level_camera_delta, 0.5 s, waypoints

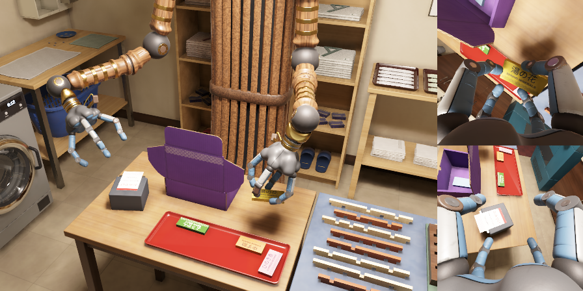R -409 802 1221, 59 63 -50, -79 35 -50, 139, tips 0 -79 179, 78 0 179, 0 79 179, -79 0 179. L 140 855 1055, -41 91 -6, 53 29 79, 61, tips 0 46 178, 34 0 175, 0 -35 175, -47 -7 177. Base. Camera 1026, 0 54 84, 100 0 0

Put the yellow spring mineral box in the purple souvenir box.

R500500500500500500501t500500500i500500500m500501500r499500500 L513506575502458497485t500492497i500500500m500500500r512507497 B500500500
